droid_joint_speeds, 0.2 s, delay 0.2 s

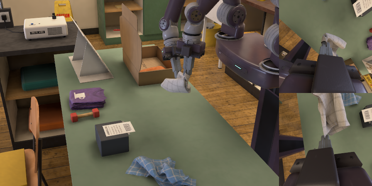R joints -6 15 36 108 69 40 -146, 372 -22 220, -1 60 -80, 100 0 -1, 2. L joints -14 4 23 111 -1 38 59, 385 108 291, 5 -1 -100, 70 -72 4, 2. Torso joints 810. Base. Camera 847 1189 815, -22 -86 -47, -97 25 -1

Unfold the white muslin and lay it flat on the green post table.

[-0.05, -0.10, -0.33, 0.15, -0.66, -0.05, 0.72, 1.00, 0.15, 0.07, 0.09, 0.02, 0.01, -0.16, -0.76, 0.82, 0.000, 0.000, 0.000, 0.00]
